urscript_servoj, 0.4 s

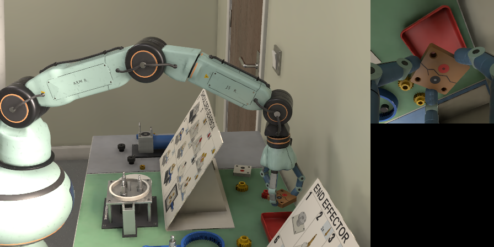R joints 34 58 51 4 62 43, 572 -384 113, 7 -4 -100, 21 -98 5, 50, tips 0 -25 145, 35 18 147, -31 17 147. Torso joints 302. Base. Camera -162 -1460 878, 36 84 -40, 92 -39 0
servoj([0.5850, 1.0087, 0.8862, 0.0675, 1.0823, 0.7449])
rq_move(164)
set_thumb([0.000, -0.025, 0.145])
set_index([0.035, 0.018, 0.147])
set_middle([-0.031, 0.017, 0.147])
set_torso([0.302])
set_base([0.000, 0.000, 0.0000])

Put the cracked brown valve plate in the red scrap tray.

servoj([0.5995, 1.1506, 0.7271, 0.0632, 1.1233, 0.7339])
rq_move(191)
set_thumb([0.000, -0.020, 0.144])
set_index([0.016, 0.013, 0.142])
set_middle([-0.012, 0.012, 0.141])
set_base([0.000, 0.000, -0.0001])
